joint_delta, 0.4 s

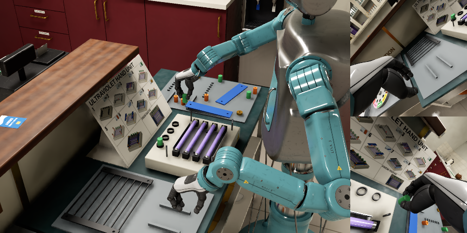R joints 48 38 -62 118 18 -105 89, 459 -201 170, 0 -1 -100, 86 -51 0, 14, tips 15 31 124, 24 60 126, 6 61 126. L joints -24 48 36 124 62 -72 -5, 349 441 203, 0 0 -100, -98 18 0, 30, tips 15 -24 124, 23 -69 125, 7 -70 125. Torso joints 359. Base. Camera 227 1266 1070, 15 -81 -56, -99 -17 -2

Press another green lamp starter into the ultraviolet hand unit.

R570332443352489555424486t501511497i499494498m500494498 L500500501500501500500499t500499500i500500500m500500500
